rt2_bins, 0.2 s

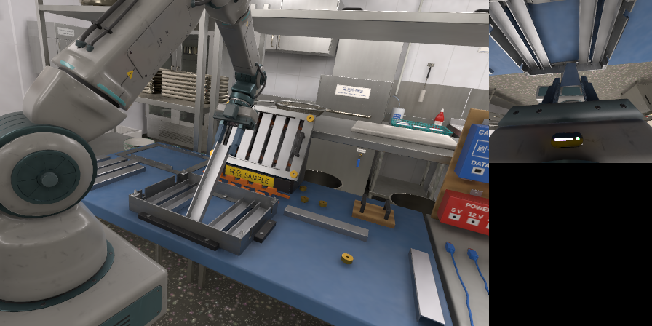R 500 47 1009, -50 -8 -86, 16 -99 0, 40. Base. Camera -63 -400 1221, 79 53 -32, 58 -81 11

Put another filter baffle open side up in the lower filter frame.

0 128 127 124 128 128 128 174 128 128 128
